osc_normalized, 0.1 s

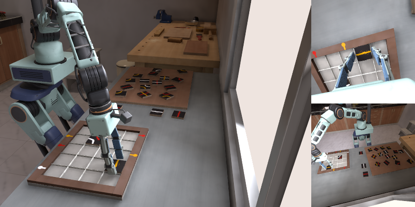R 520 -481 41, 17 1 -99, 0 -100 -1, 64. Base. Camera 761 -1087 573, -17 88 -45, 98 19 2

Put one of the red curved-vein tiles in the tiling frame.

[-0.005, 0.007, 0.050, 0.000, 0.000, 0.000, -0.02, 0.000, 0.000, 0.000]
